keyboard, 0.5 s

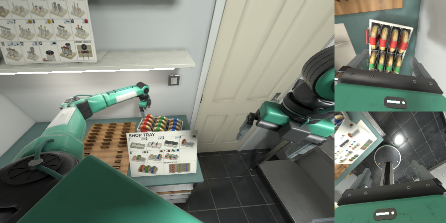R 271 285 171, 0 100 0, 90 0 -44, 110. L -164 613 654, 0 100 0, 20 0 98, 110. Base. Head 26 43. Camera 809, 0 68 73, 100 0 0

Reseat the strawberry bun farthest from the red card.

L> d1 f25 w26 x79
